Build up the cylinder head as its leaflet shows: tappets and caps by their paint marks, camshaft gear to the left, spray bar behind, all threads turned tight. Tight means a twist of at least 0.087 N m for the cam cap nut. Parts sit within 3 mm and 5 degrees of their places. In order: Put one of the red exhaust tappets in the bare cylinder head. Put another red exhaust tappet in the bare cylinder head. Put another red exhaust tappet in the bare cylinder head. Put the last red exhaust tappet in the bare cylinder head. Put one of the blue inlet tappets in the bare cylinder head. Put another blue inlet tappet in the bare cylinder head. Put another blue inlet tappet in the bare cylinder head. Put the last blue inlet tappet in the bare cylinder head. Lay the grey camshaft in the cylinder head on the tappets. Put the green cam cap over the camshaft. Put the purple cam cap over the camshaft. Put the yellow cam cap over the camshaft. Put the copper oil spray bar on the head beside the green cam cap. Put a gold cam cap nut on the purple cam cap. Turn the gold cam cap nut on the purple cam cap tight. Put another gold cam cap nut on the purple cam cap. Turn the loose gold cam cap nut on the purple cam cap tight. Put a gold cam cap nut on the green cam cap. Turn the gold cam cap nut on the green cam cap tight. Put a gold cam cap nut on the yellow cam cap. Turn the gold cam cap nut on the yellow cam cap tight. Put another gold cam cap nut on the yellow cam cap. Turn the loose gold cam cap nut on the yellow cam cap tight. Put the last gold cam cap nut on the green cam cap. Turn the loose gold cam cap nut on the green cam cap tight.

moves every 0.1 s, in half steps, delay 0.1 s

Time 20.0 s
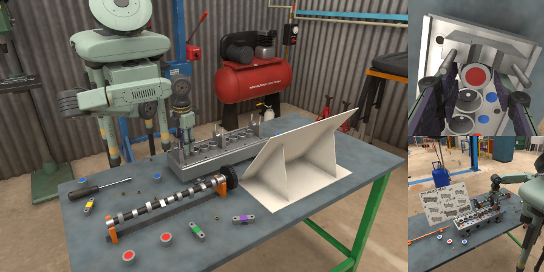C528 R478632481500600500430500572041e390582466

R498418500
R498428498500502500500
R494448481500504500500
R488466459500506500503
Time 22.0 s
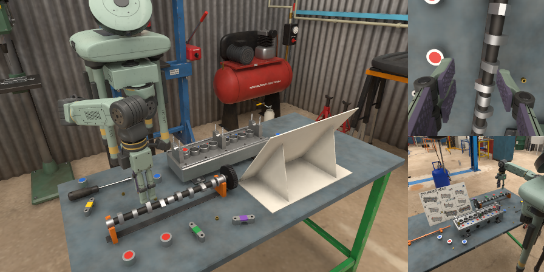C528 R453627403500600501441499581046e390588463

R472554404496506501503
R473562411496508501500
R479572431496508501500
R487574450496508501500
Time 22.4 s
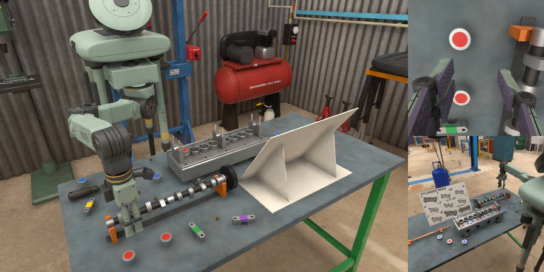C528 R447637383500600501445499584050e400594458

R495560474
R500540490498502500500
R502518498
hold
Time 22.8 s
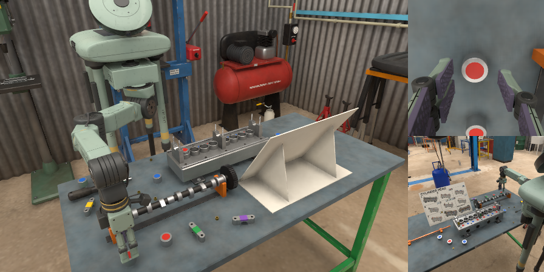C528 R445650377500600501448500586049e403600456

hold
hold
R502510500
R504520501
R504526501
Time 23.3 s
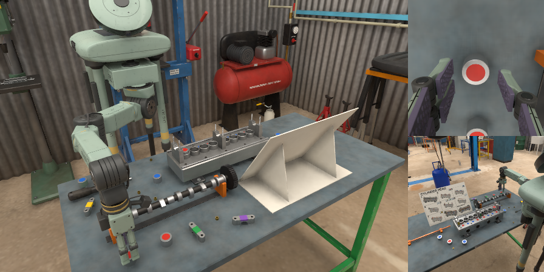C528 R445651377500600500449500586049e403601456

R502522500
R500514500
hold
hold
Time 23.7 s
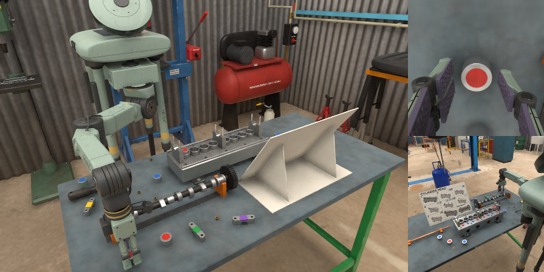C528 R446655377500600500448500586050e402603456

R500500500500500500480
hold
hold
hold
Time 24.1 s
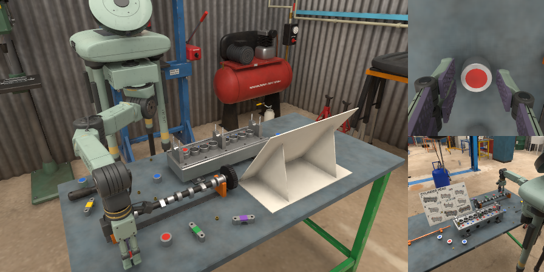C528 R446656377500600500449500586042e402603456

hold
hold
hold
hold
R498486500
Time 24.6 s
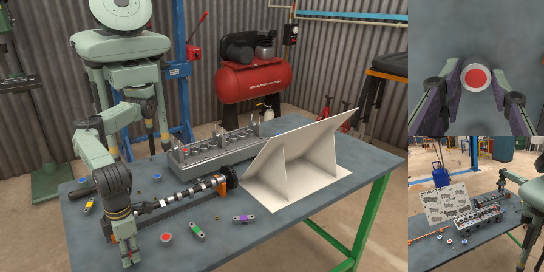C528 R446656377500600500448500586033e402603456

R500470502500502500500
R506442511500504500500
R515420526500506500500
R524414551500508500500
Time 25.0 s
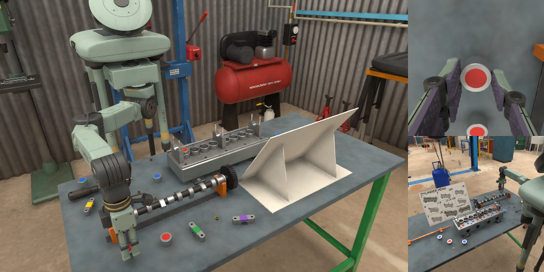C528 R446647378500600500450500587033e402600456

R534420571500508500500
R542432584500508500500
R546444591502506500500
R549450597502506500500
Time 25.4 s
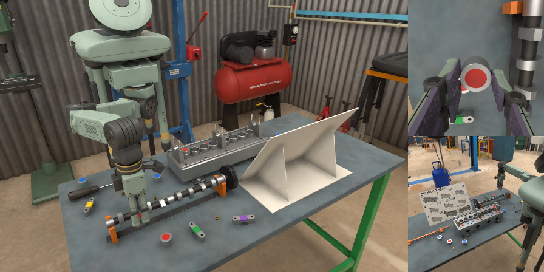C528 R454632393500600499455501589033e397591460

R549456599
R551462600504504499500
R552466602504506499500
R554470602
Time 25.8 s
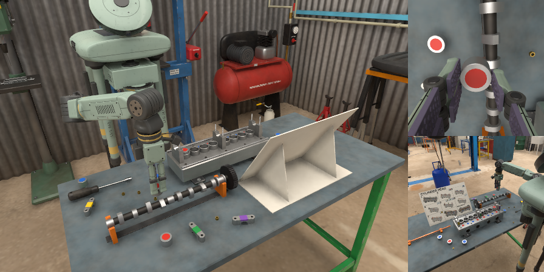C528 R464623414500600499458501591033e392585464

R554472602502504500500
R554474604502504500500
R552476602
R552478602502502498500
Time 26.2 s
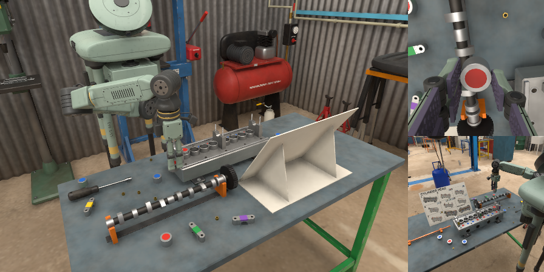C528 R475617435500600499461501592033e393579466

R554478604502504498500
R556478605502504500500
R554480606502504500500
R554480606e548494487
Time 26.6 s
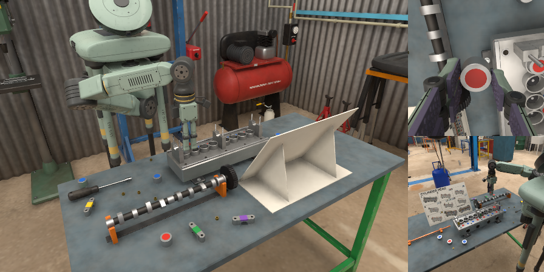C528 R486613456500600499463501593033e397573467

R554482604502504500500e556498485
R554484604502504500500e566500484
R554486604502506500500e571496487
R552492604502506500500e579502485
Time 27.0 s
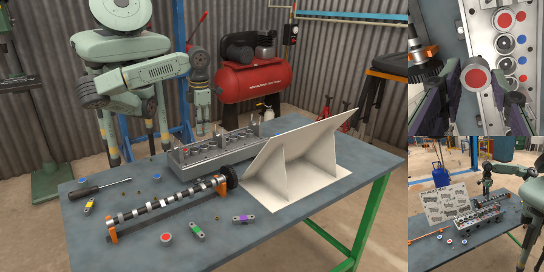C528 R497609478500600499466501594033e409571465

R549500597502506500500e577504490
R538510572502508498500e558502495
R525522548502508498500
R512546522
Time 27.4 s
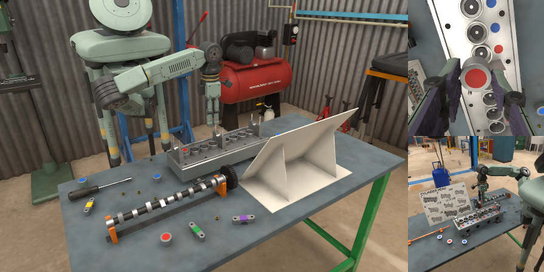C528 R506610495500600500471500596033e424571463

R503566507500502500500
R502572500
R500568498
R500554500
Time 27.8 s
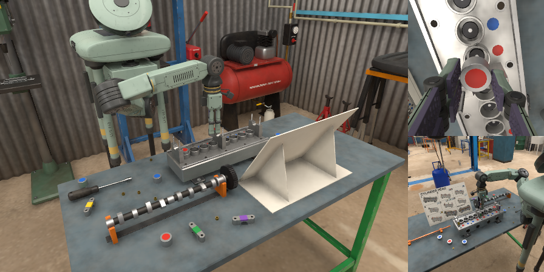C528 R507623497500600500473500596033e425574461

R500540500
R500520500
hold
hold
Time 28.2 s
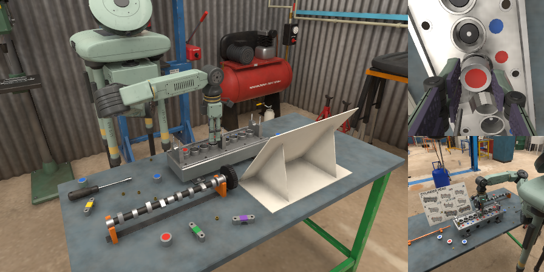C528 R507630497500600500473500596033e425578459

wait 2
R500500500
R500504502
R500508502
R500510502
R500510502
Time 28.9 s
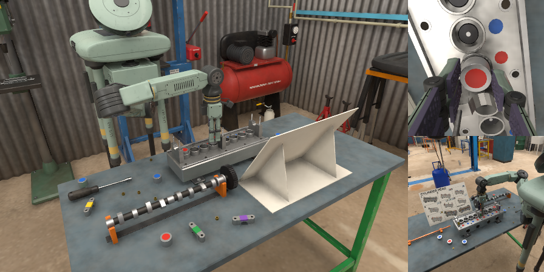C528 R507631497500600500473500596033e425578459

R500510500
R500512500
R500510500
R500510500
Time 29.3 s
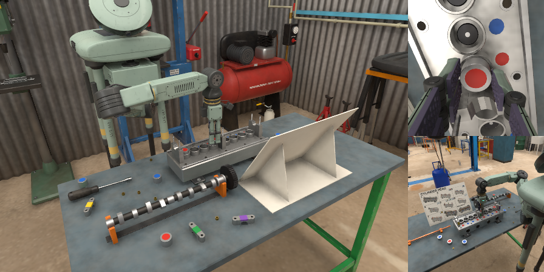C528 R507633498500600500473500596033e425579459

R500510500
R500508500
hold
hold
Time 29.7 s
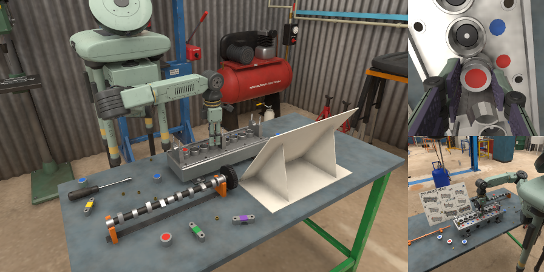C528 R507635498500600500473500596033e425579459

R500502500500500500510
R500502500500500500507
hold
hold
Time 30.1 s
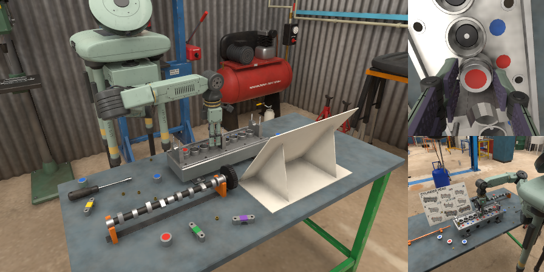C528 R507635498500600500473500596041e425580459

hold
hold
R500488500
R500470500
R500444500
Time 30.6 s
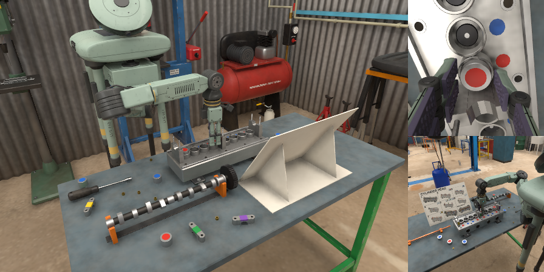C528 R507634498500600500473500596041e425579459

R500424500
R500416500
R498426498
R492448481500496500500
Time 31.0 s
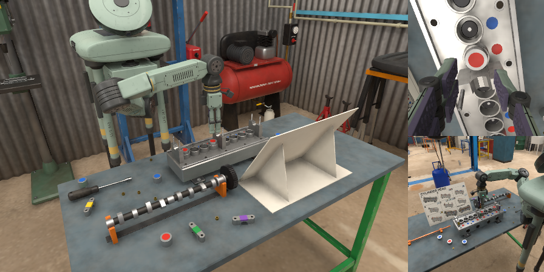C528 R507619497501600500473500596041e425574461

R486468460500492500503
R475488431500492502500
R469502412500492502500
R465512399500494500500
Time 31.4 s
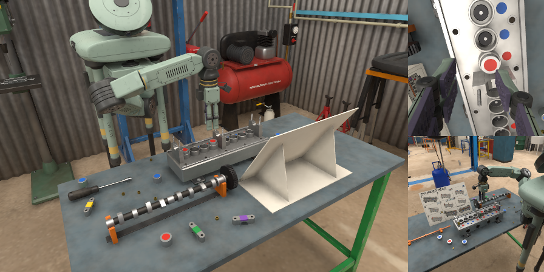C528 R503613487500600500468500595044e421574461

R462516393500494500500
R462520395
R464522395498496500500
R464524395498496500500e457506508
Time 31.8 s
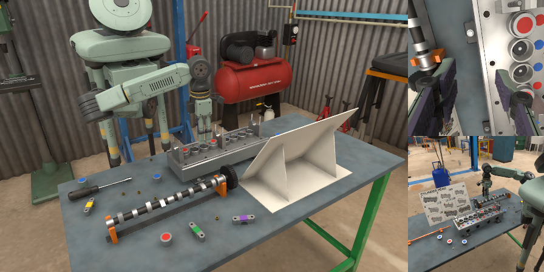C528 R495616466501600501465499594044e410582459

R462526393498496500503e461496511
R462524395498498500503e470512504
R464526397498496500500e483526495
R464530397e487522496
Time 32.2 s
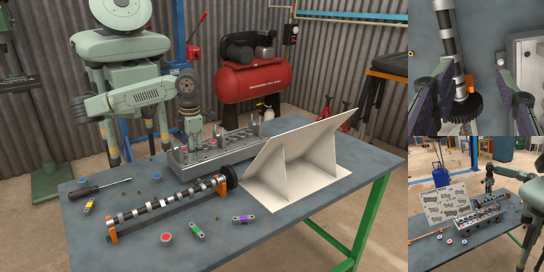C528 R487621444501600501462499593047e403585460

R465530399498496500500e489498504
R464532395498496500500e494496503
R464532397498496500500e500508498
R464538397498496500500
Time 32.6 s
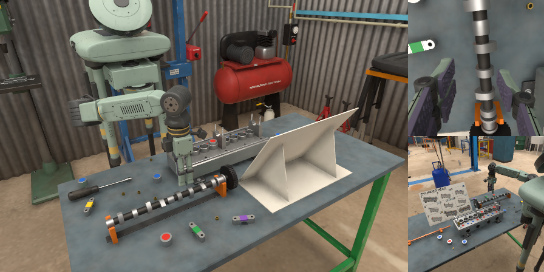C528 R480628423500600501459499591047e400587460

R465544399498496500500
R467548402498494498500
R471554410498492498503
R475564423496492501500
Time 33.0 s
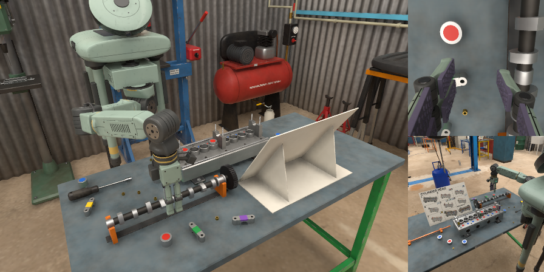C528 R472637402501600501456499590047e403592458

R483566442496492501500
R492556467
R497540486498496500500
R502518498
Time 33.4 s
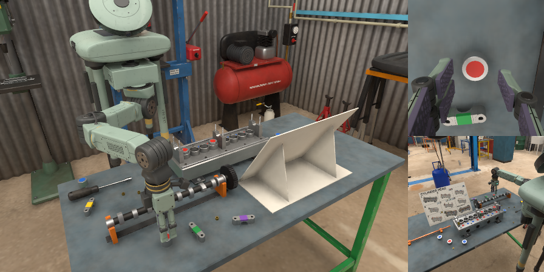C528 R469649392500600501452500588050e406599455

R502506502
hold
hold
hold
R502510500
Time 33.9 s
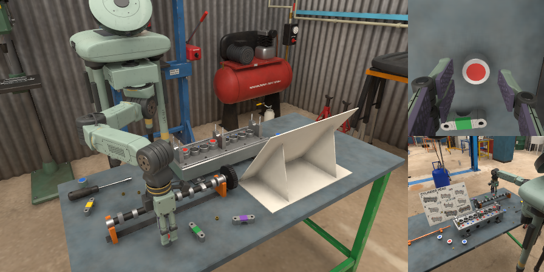C528 R469651392500600500451500587050e405600455

R502518500
R502524500
R500522500
hold
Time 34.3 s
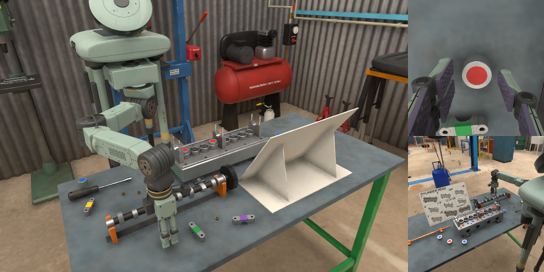C528 R469654392500600500451500587050e405602455

R500506500
R500500500
R500500500500500500480
hold
hold
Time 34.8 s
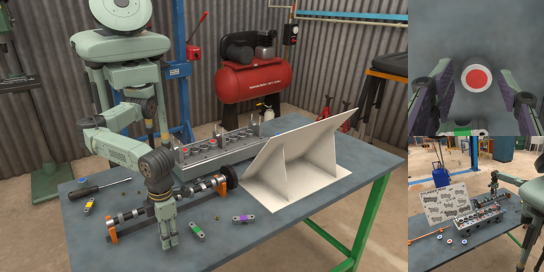C528 R469656392500600500451500587049e405603455

hold
hold
hold
hold
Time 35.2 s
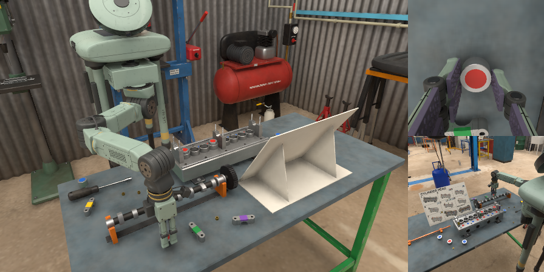C528 R469655392500600500451500587034e405603455

hold
R500488500
R500472502
R504446509500498500500
R508426523500494500500
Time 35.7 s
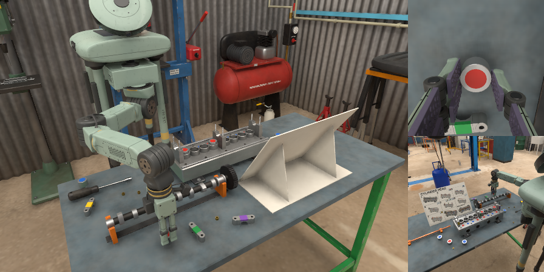C528 R469652392500600500451500587033e405601455

R518418543500492500500
R528420562500492500500
R535430577502492500500
R538442584502492500500
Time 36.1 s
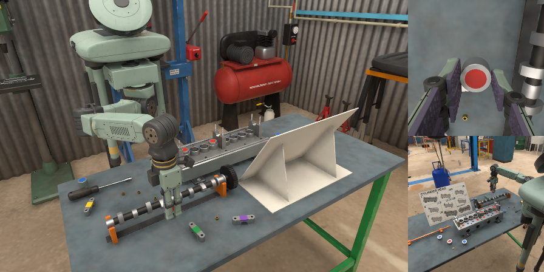C528 R474635402500600499447501585033e404593457

R542448592502494500500
R542456594502496500500
R543460598502496502500
R543464598502494502500
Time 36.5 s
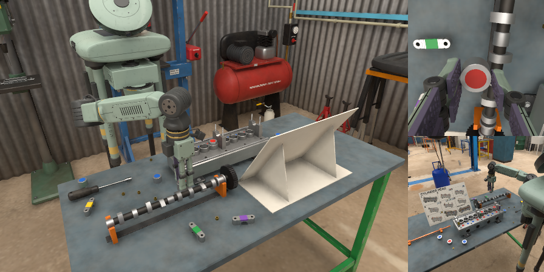C528 R482625421500600499443501582033e403587459

R545468597
R545472599502496500500
R547474601502496500500
R545476599502496500500
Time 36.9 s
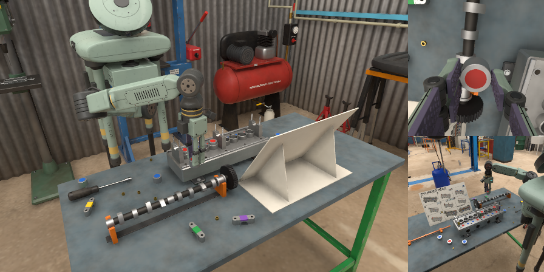C528 R491619441500600499440500580033e406581461

R545476599
R545478601502496498500
R545478597
R545478599502496500500
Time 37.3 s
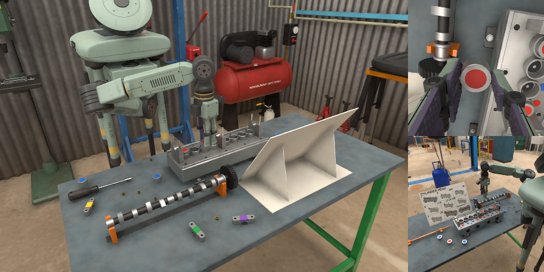C528 R501614462500600500438500579033e412576462

R547480601500496500500
R548482603500496500500e569496497
R545484601502496500500e573502497
R545488597502494500500e568492506
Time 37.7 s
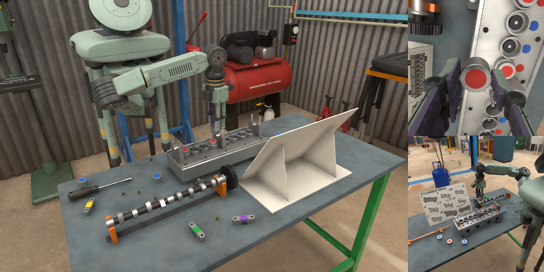C528 R510609483500600499436501577033e424571463

R542494594500492500500e572496507
R539500586500492500500e574512502
R528516562502494500500e555518500
R517530536502494500500
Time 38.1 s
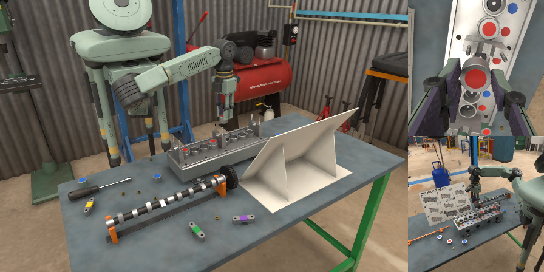C528 R519609502500600499432500574033e439571464

R507548515
R501564504
R500572500
R500566498
